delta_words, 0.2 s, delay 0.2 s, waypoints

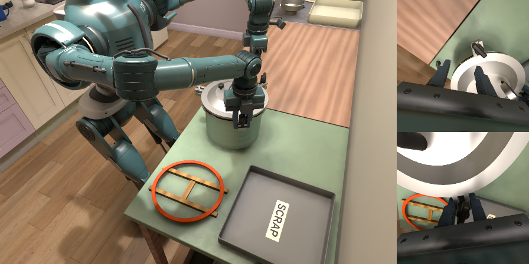R 107 565 608, 0 100 -1, 100 0 8, 29. L 174 495 845, 0 100 0, 6 0 -100, 51. Base. Camera 1486, -4 70 71, 100 5 0

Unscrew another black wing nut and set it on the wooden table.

R right 0 tipaway 0 close 28 L right 34 near 23 cw 29 B499500500
